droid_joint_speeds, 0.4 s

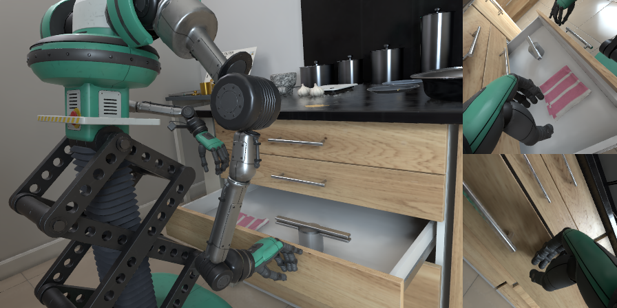R joints 8 53 -99 70 -77 -87 143, 183 -386 484, 57 -28 -77, 82 19 54, 7, tips 15 32 125, 21 53 126, 4 54 126, -13 53 122, -28 88 110. L joints 44 43 -69 101 75 -48 -48, 379 50 621, -2 -1 -100, -1 100 -1, 47, tips 15 -16 124, 21 -78 126, 4 -78 125, -13 -77 122, -28 -82 110. Torso joints 187. Base. Camera -386 -826 955, 68 69 -24, 69 -72 -11

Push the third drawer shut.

[0.26, 0.06, 0.00, 0.09, 0.08, 0.23, -0.07, 1.00, 0.000, 0.015, 0.000, 0.000, 0.000, 0.000, 0.000, 0.000, 0.000, 0.000, 0.000, 0.000, 0.000, 0.000, 0.000, 0.00, 0.01, 0.00, 0.02, -0.01, 0.00, 0.01, 0.00, 0.000, 0.050, -0.002, 0.000, -0.044, 0.001, 0.000, -0.053, 0.001, 0.001, -0.054, -0.002, -0.001, -0.039, -0.016, -0.004, -0.001, 0.000, -0.002]
